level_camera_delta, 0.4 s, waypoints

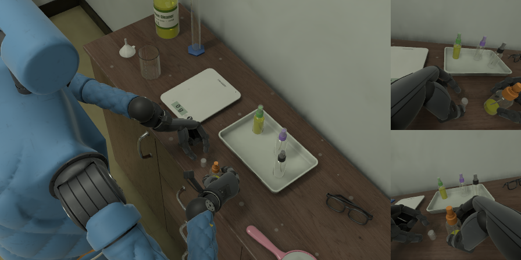R 38 1223 785, -26 68 69, 94 0 35, 26, tips 17 25 123, 25 67 125, 6 68 125, -14 43 57. L -11 1233 875, 38 75 -54, -67 -17 -72, 15, tips 17 -24 123, 25 -67 124, 6 -44 74, -13 -40 66. Camera 1273, -1 79 61, 100 2 0

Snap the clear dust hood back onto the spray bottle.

R500500500500500500486t503526491i499486496m500487495r500500500 L509519487500501500496t501496499i500504499m500500499r500501499
